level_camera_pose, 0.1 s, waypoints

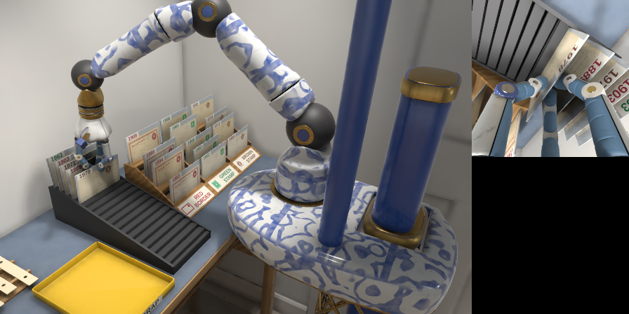R -358 536 926, -6 100 3, -87 -6 49, 9, tips 0 -12 147, 11 6 147, -11 6 147. Base. Camera 704, 2 47 88, 100 -3 0
R411634481494600503413494549009t500500500i500500500m500500500 B500500500

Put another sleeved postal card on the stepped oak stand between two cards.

R411634481494600503413494549000t500504500i496497500m505497500 B500500501
